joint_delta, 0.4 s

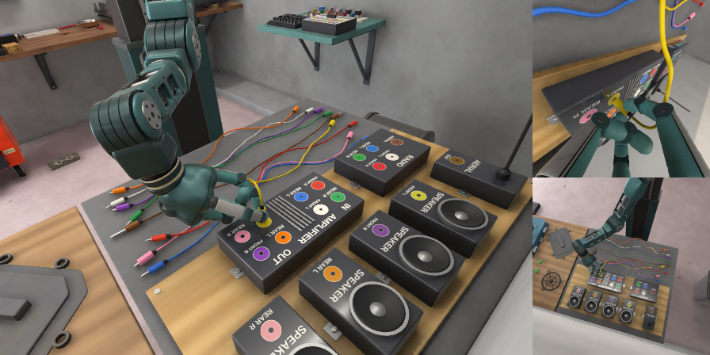R joints 40 25 69 13 -97 -99, 484 -161 77, 39 70 -60, 30 51 80, 21, tips 0 30 104, 11 6 150, -12 7 151. Torso joints 747. Base. Camera 791 -368 436, -63 48 -61, 65 76 -8

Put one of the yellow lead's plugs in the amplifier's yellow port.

R497504468496526498485t500500500i486492491m516491489 B500500500
